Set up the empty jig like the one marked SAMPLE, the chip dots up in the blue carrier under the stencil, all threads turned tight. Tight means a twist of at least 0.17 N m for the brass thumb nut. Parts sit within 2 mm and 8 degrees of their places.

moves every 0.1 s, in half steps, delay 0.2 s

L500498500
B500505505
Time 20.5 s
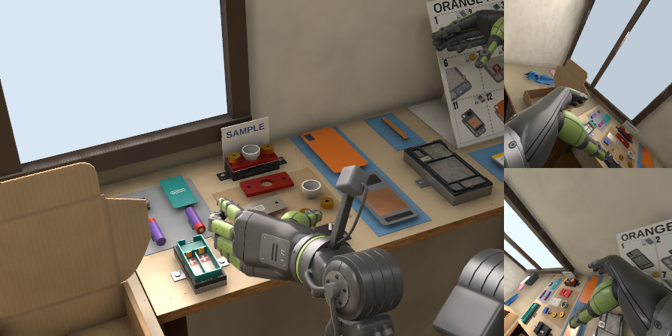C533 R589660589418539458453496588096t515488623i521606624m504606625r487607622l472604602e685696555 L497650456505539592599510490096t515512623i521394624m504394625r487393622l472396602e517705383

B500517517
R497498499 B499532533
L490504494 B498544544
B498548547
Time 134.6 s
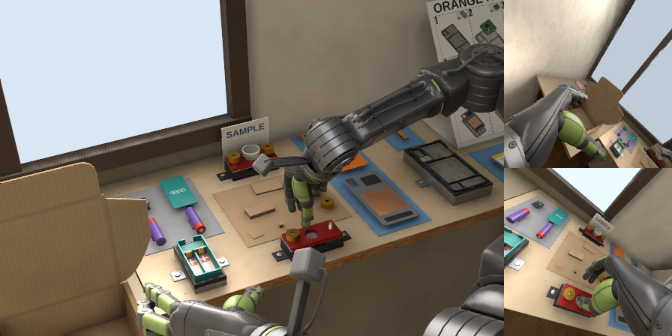C533 R511705528499600498472502596033t514523625i523570625m506571625r490540566l478539559e586650540 L478650420489539592599510508096t515512623i521394624m504394625r487393622l472396602e510705351

R514498523501464502500
R514498523500464500500
R514498523500464500500
R514498523500464500500e548498522
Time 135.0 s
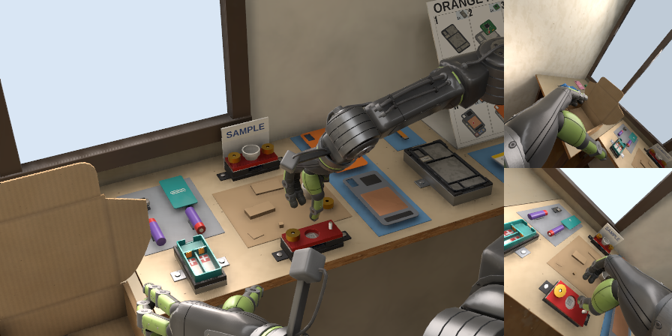C533 R513704533499600498447501585033t514523625i523570625m506571625r490540566l478539559e596651547 L478650420489539592599510508096t515512623i521394624m504394625r487393622l472396602e510705351

R515500525500464500500
R514498523500464500500
R514500523498464501500
R514498523498464501500
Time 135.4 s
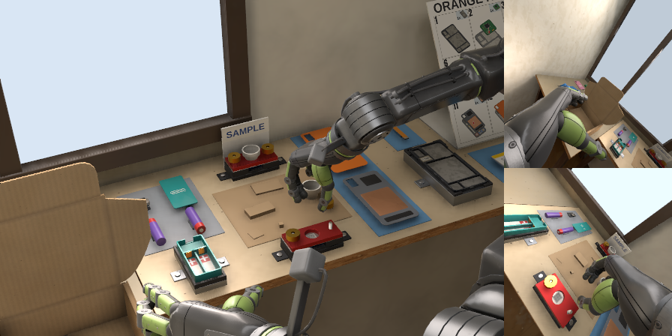C533 R516704537499600498426500567033t514523625i523570625m506571625r490540566l478539559e606651551 L478650420489539592599510508096t515512623i521394624m504394625r487393622l472396602e511705351

R514500523500464500500
R514500523500466500500
R514500523500464500500
R513500521500464500500
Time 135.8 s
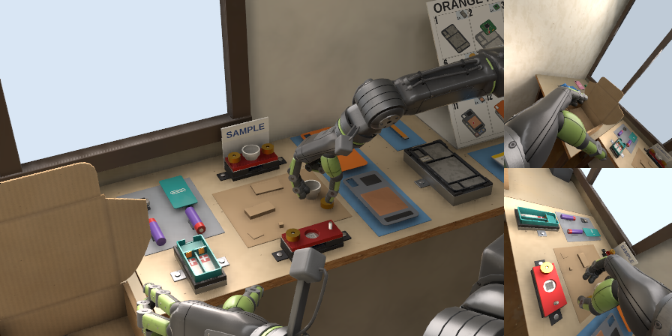C533 R519704543499600498409500542033t514523625i523570625m506571625r490540566l478539559e616654555 L478650420489539592599510508096t515512623i521394624m504394625r487393622l472396602e511705351

R510502518500464500500
R510504518498464501500
R514514523498462501500
R518524528500464500500
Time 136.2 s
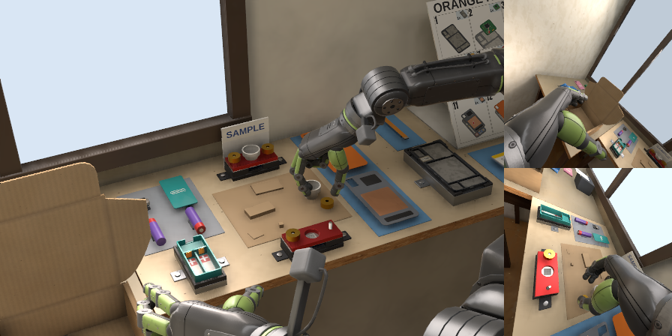C533 R521704547499600498401500517033t514523625i523570625m506571625r490540566l478539559e621658556 L478650420489539592599510508096t515512623i521394624m504394625r487393622l472396602e511705351

R515528526500470500500e511518502
R511522519501474502500
R508516512501480502500
R507512508500488500500
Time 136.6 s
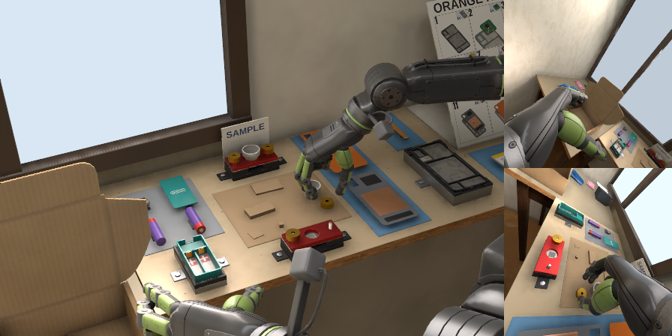C533 R524710552499600498400499494033t514523625i523570625m506571625r490540566l478539559e624662557 L478650420489539592599510508096t515512623i521394624m504394625r487393622l472396602e511705351

R504504505500494500500
hold
hold
hold
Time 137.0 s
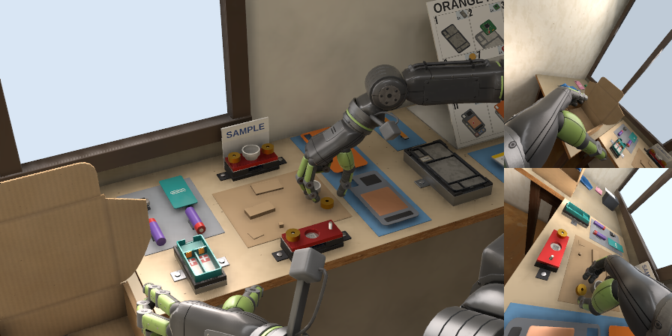C533 R524711553498600498401498488033t514523625i523570625m506571625r490540566l478539559e624664557 L478650420489539592599510508096t515512623i521394624m504394625r487393622l472396602e511705351

hold
hold
hold
R503500501
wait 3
R501510502
R501520502502500499500
R501522502
R501516502
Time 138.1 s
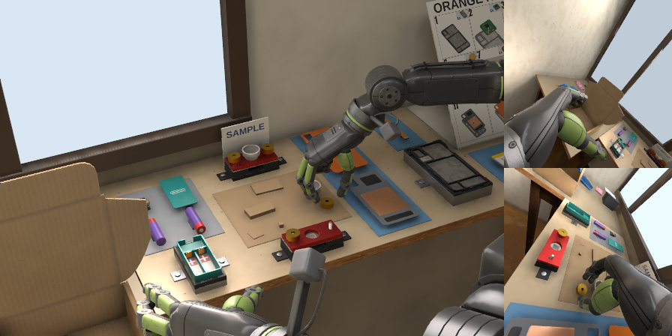C533 R524713553499600498401499488033t514523625i523570625m506571625r490540566l478539559e624665557 L478650420489539592599510508096t515512623i521394624m504394625r487393622l472396602e511705351

R501508502
hold
hold
Rt501506500i500495500m500495500
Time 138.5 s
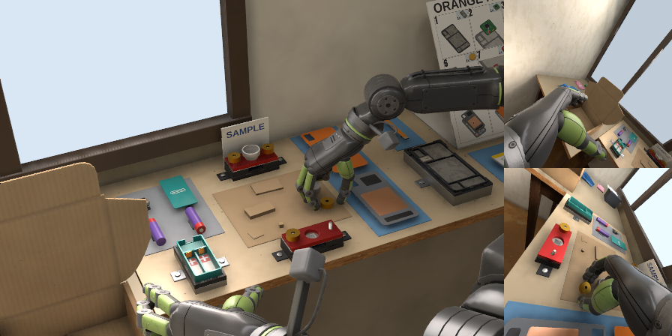C533 R524716553499600499401499488033t514523625i523570625m506571625r490540566l478539559e624666557 L478650420489539592599510508096t515512623i521394624m504394625r487393622l472396602e511705351

hold
Rt500506500i500495500m500495500
Rt500505500i500495500m500495500
Rt500503499i500499500m500499500
Rt501509497i500496499m500496498r500500498l500500499
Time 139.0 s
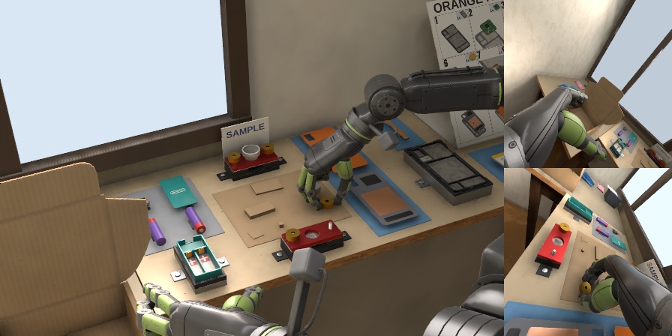C533 R524716553499600499401499488022t515528625i523565625m506566625r490540566l478539559e624666557 L478650420489539592599510508096t515512623i521394624m504394625r487393622l472396602e511705351

Rt501515495i499494498m500494497r500500497l501500497
Rt501516495i499492497m500493497r500500497
Ri499491497m500492497r500500497l501501497
Rr500500497
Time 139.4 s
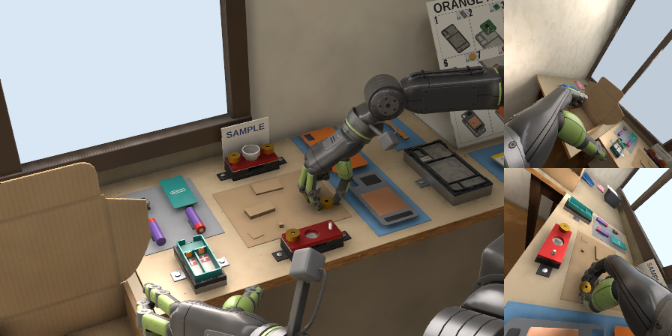C533 R524716553499600499401499488017t515531624i524564625m506564625r490540564l479539558e624666557 L478650420489539592599510508096t515512623i521394624m504394625r487393622l472396602e511705351

Rr500500497l501501498
Rt502515495r500500497l500500498
hold
R502496499r500501497l500500498
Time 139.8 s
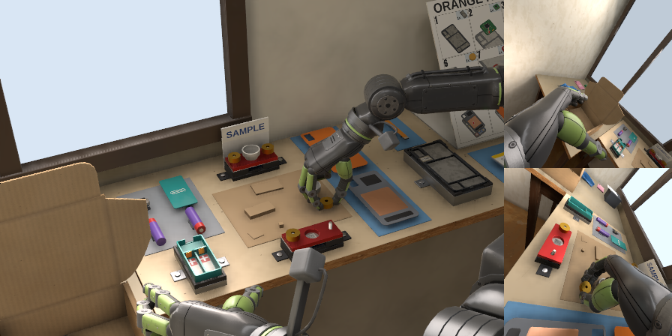C533 R524716553499600499401499488017t515531624i524563625m507564625r490540561l479540555e624666557 L478650420489539592599510508096t515512623i521394624m504394625r487393622l472396602e511705351

R501488497500498500500
R502476495500494500500
R501466485498486501500m499492497r499501499l500501499
R500458475498476501500
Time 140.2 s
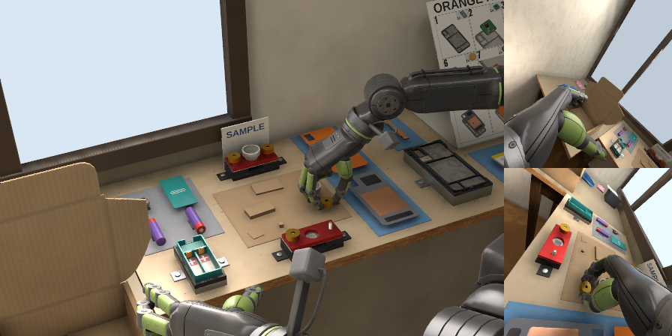C533 R524715553499600499401499487017t515532624i524563625m507564625r490541557l479540552e624665557 L478650420489539592599510508096t515512623i521394624m504394625r487393622l472396602e511705351

R499454466501468502500
R500456464500464500500t503515496i498492498r500501499l500501499
R502470463500464500500
R500482462500464500500
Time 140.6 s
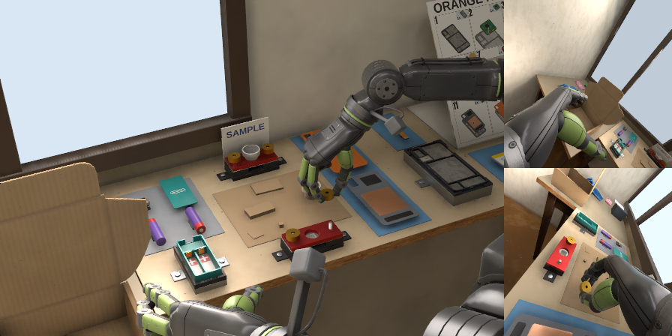C533 R524707548498600499404498472016t515532624i524563625m506563625r490542557l478541552e622664557 L478650420489539592599510508096t515512623i521394624m504394625r487393622l472396602e511705351

R500494462500466500500e477500495
R500500464498466501500e475504496
R502506463498466501500e475508496
R500506464498466501500
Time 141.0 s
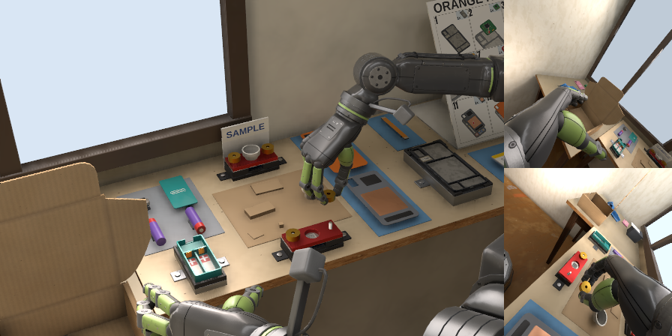C533 R524703539499600499417498445017t516531624i524563625m506563625r490543556l478542551e617664556 L478650420489539592599510508096t515512623i521394624m504394625r487393622l472396602e511705351

R502506470500470500500
R502506476500474500500
R502504482500482500500t500515495m500493497r500501500
R501502489500488500500
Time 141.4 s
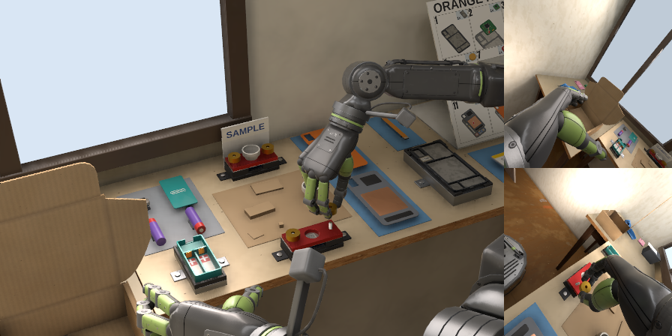C533 R524704532499600499430498428017t516531624i524563625m506563625r490543556l478542551e613665555 L478650420489539592599510508096t515512623i521394624m504394625r487393622l472396602e511705351

R501500496
R501500497
hold
hold
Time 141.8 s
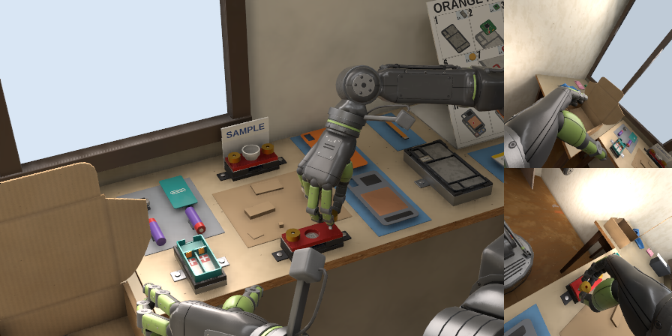C533 R524705529499600499438498422017t515531624i524563625m506563625r490543556l478542551e611666554 L478650420489539592599510508096t515512623i521394624m504394625r487393622l472396602e511705351

hold
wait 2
R503498503499500498500
R503500503
R503506501
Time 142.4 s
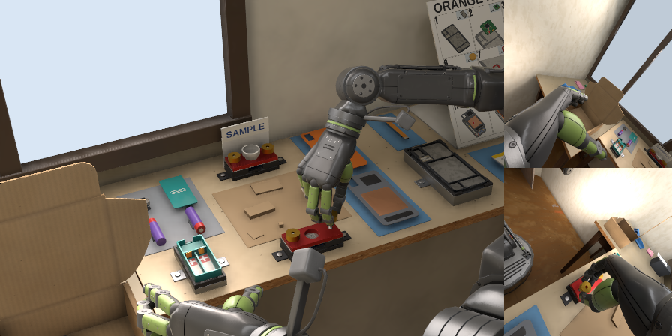C533 R524705529499600499438498422017t515531624i524563625m506563625r490543556l478542551e611666554 L478650420489539592599510508096t515512623i521394624m504394625r487393622l472396602e511705351

R503512501
R503508501
hold
hold
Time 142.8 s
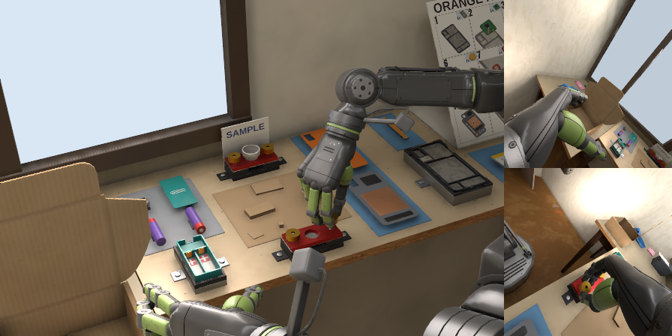C533 R524707529500600498438498422017t515532624i524563625m506563625r490543556l478542551e611667554 L478650420489539592599510508096t515512623i521394624m504394625r487393622l472396602e511705351

hold
R503504501
R503506501500504500500
R500506500500520500500
R500502500500540500500e526486508
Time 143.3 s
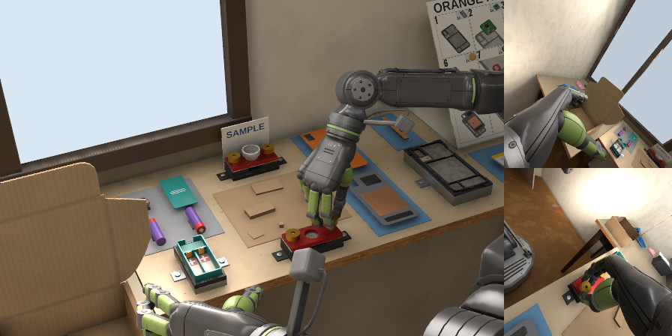C533 R524708529500600498437499422017t515532624i524563625m506563625r490543556l478542551e611667554 L478650420489539592599510508096t515512623i521394624m504394625r487393622l472396602e511705351

R502498499502562499500
R500498500502580499500
R500498500500586500500
R500498500500584500500
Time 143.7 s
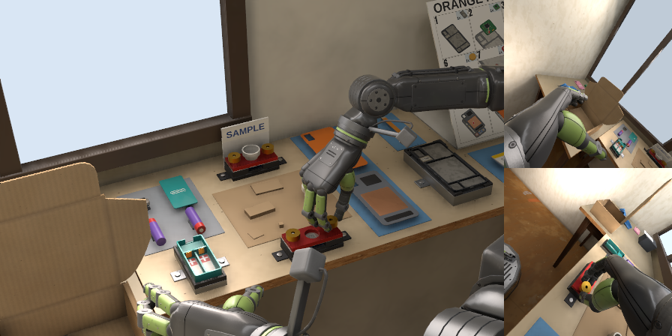C533 R524708529500600499411500455017t514531624i524563625m506563625r490543556l478542551e618663556 L478650420489539592599510508096t515512623i521394624m504394625r487393622l472396602e510705351

R501498502500584500500
R501498502501584502500
R501498502503586501500t503515495i498492497m500493498
R501498504502592499500
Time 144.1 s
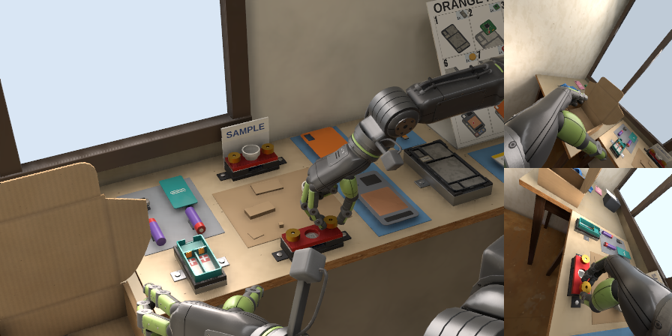C533 R524709529500600498400501507017t514531624i524563625m506563625r490543556l478542551e620658556 L478650420489539592599510508096t515512623i521394624m504394625r487393622l472396602e510705351

R499498504500596500500
R501498504500598500500
R501498504502598499500e419490469
R501498504502600499500
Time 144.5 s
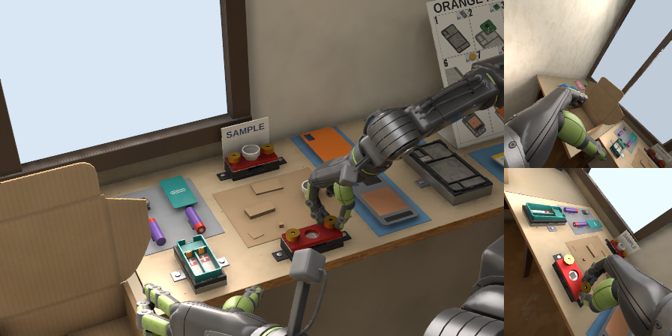C533 R524709529500600498432502574017t515531624i523563625m506562625r490543556l478542551e607655553 L478650420489539592599510508096t515512623i521394624m504394625r487393622l472396602e510705351

R503498503502596499500t501512497i499494499m500496499e422490459
R503498503500578500500t500504500i500499500m500499500e443480465
R503498503500550500500t500499500i500502500m500502500e462470471
R503498503500504500500t500497500i500504500m500504500
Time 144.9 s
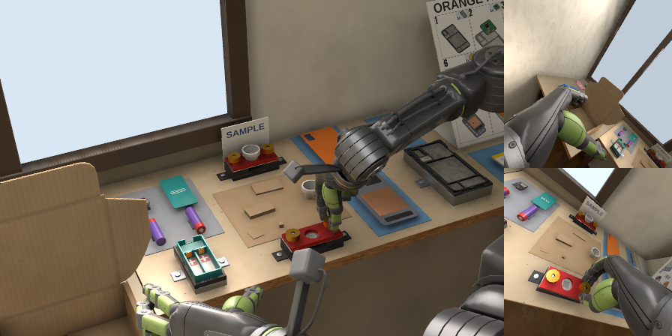C533 R524709529500600498487502599018t515530624i523563625m506562625r490543556l478542551e594654546 L478650420489539592599510508096t515512623i521394624m504394625r487393622l472396602e511705351

R503496503500460500500t501496499i500506500m500506500
R501498502498422501500t501495499i500506500m500507500r500500503l500499501
R500500500498398501500t500495500r500498506l501498505
R502500499498390501500t500497500r500496505l500498504
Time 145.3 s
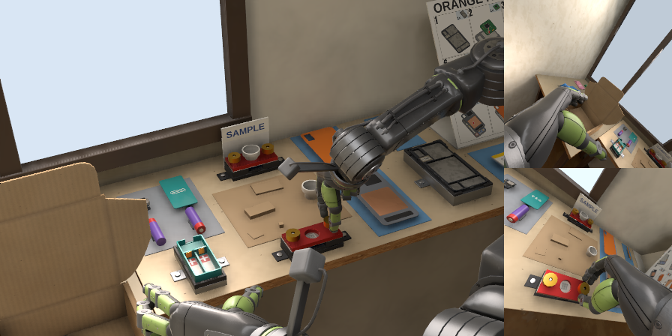C533 R524709529500600498480502598027t515525624i523568625m506567625r490543556l478542551e593650545 L478650420489539592599510508096t515512623i521394624m504394625r487393622l472396602e510705351

R501498497498390501500t500499500i500501500r500498505l501498504
R501498497498396501500r500501503l500499505
R499498498498402501500r500501503e559516518
R500498500499410503500r500500502
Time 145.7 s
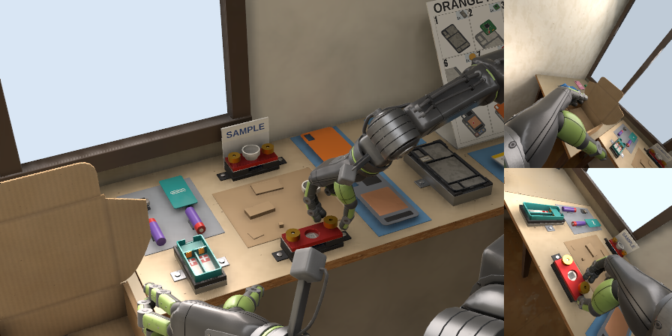C533 R524709529501600498416502555034t515522624i523571625m506571625r490540563l479539556e610652553 L478650420489539592599510508096t515512623i521394624m504394625r487393622l472396602e510705351

R500498500499416503500
R501500502498418501500r500499501
R500498500498420501500
R500498500498418501500e481558500
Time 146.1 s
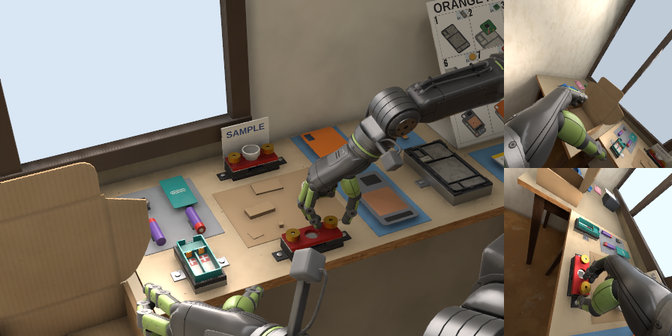C533 R524708529501600499401500486034t515522624i523571625m506571625r490540565l478539559e620657556 L478650420489539592599510508096t515512623i521394624m504394625r487393622l472396602e511705351

R500500500498414501500e461578492
R503502501498404501500
R503500501498394501500
R502498499499388503500
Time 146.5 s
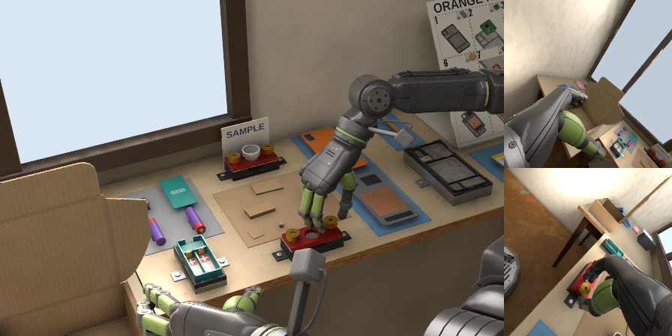C533 R524708529501600498429499429034t515522624i523571625m506571625r490540566l478539559e612670555 L478650420489539591599510508096t515512623i521394624m504394625r487393622l472396602e510705351

R502498499499396503500t500509500i501492500m500491500e406490460
R503498501500418500500t500502500i501500500m500499500
R503496501500444500500i500499500m500498500
R504500501500474500500t500503500i500496500m500495500
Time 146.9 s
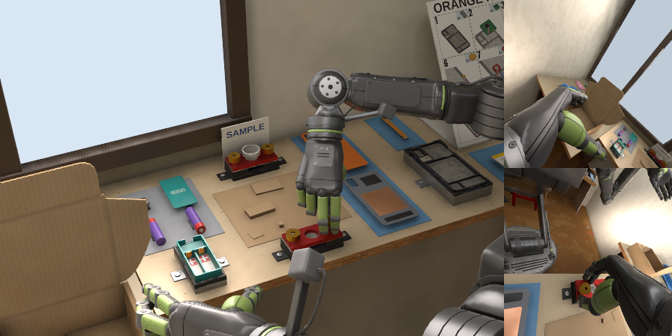C533 R523708529500600498494498400025t515526624i524567625m506566625r490540566l478539559e594669547 L478650420489539592599510508096t515512623i521394624m504394625r487393622l472396602e511705351

R503498501t500503500i500496500m500495500l501500500
Rt500504500i500496500m500495500
R500498500502500499500t500501500i499500500m500499500
Rt500506499i499498500m500497499r500500499l500501499
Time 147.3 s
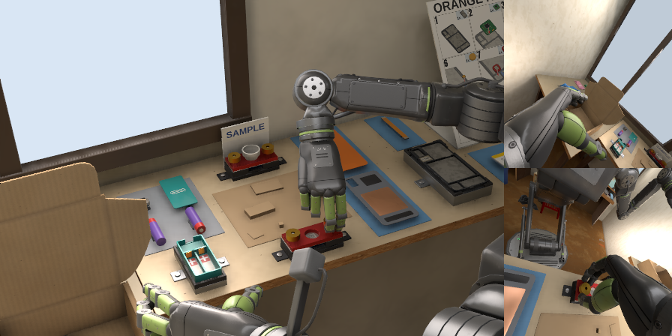C533 R524708529500600498506498400022t515527624i524564625m506564625r490540566l479539560e591669545 L478650420489539591599510508096t515512623i521394624m504394625r487393622l472396602e511705351

Rt500507498i499498499m500497498r500500497l500500497
R503498501500508500500t500508498i500496499m500495498l501500497
R503498501501530502500t500508498r500500497l501500497
R502498499501556502500t500509498i500496499m499494498r500500497e553506530
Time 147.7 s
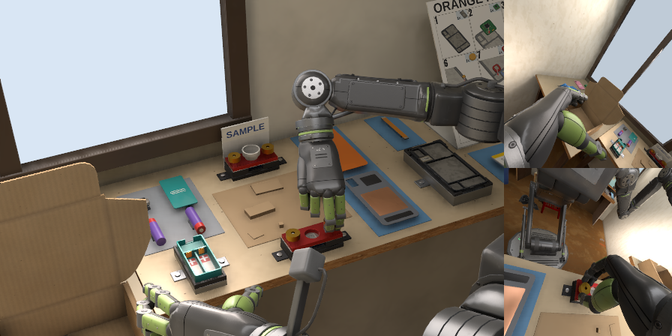C533 R523708529500600498504498400019t515529624i523563625m507563625r490540563l479539557e591669545 L478650420489539592599510508096t515512623i521394624m504394625r487393622l472396602e511705351

R503498501502584499500t501511497i499496499m499494498r500500497l500500498
R503498501502600499500r500500497l500500498e591498538
R503498501500606500500t502512497i499495499m500493498r500500497l500501498
R501498502501604502500t502514496i499494498m500492497l500501498
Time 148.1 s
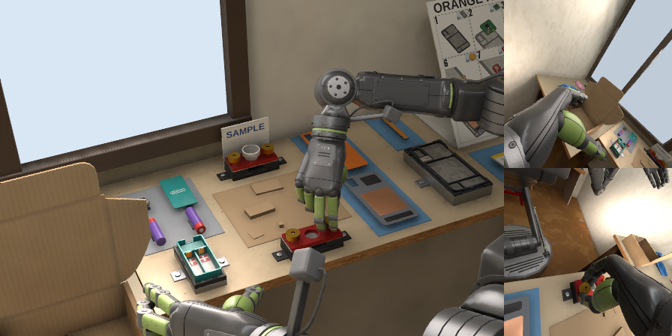C533 R523708529501600499450500413017t515530624i523562625m506562625r490540560l479539554e606670553 L478650420489539592599510508096t515512623i521394624m504394625r487393622l472396602e511705351

R501500502501596502500t502515496i499493498m500491497r500501498l500501498e558470516
R503498501501588502500
R503498501500586500500l500501499
R503500501500586500500t501513496r499501499
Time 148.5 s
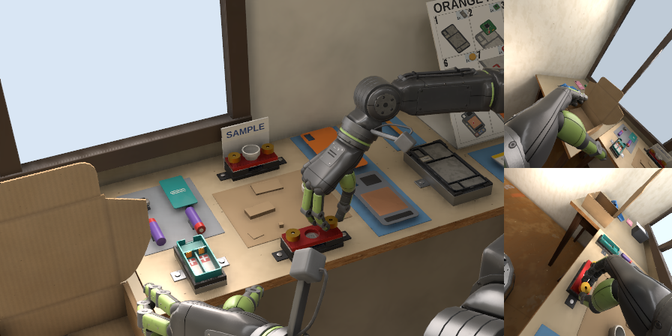C533 R523708529500600499406499467017t515530624i523562625m506562625r491541557l479540552e619664556 L478650420489539592599510508096t515512623i521394624m504394625r487393622l472396602e511705351

R503500501500588500500t501515496i499493498m500491496l500501499e489484498
R503500501500592500500r499501499
R501498502500598500500r500502499
R501498502502604499500m499491496
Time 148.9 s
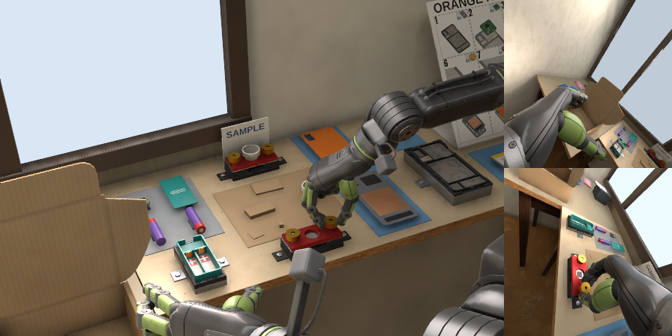C533 R524708529500600498402500521017t515530624i524562625m507562625r490541556l478542551e619661556 L478650420489539592599510508096t515512623i521394624m504394625r487393622l472396602e511705351

R503500503501610497500e414488472
R503500503501610497500
R503500503502610499500t501513496i499494498m500493497e411478457
R503498503502592499500t500506498i500498499m500497499e425460454
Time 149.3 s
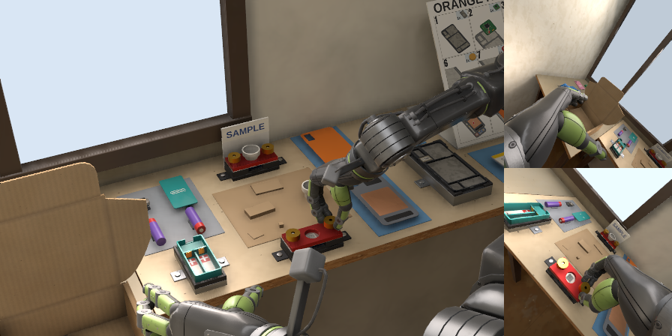C533 R524709529500600498444502583017t516530624i524562625m506562625r490543556l478542551e606659552 L478650420489539592599510508096t515512623i521394624m504394625r487393622l472396602e511705351

R503498503502568499500t500499500i500501500m500501500e448452461
R503498501500522500500t500498500i500503500m500503500e483456481
R503498501500474500500t500497500i500505500m500505500
R503500501498432501500t500497500i500505500m500505500
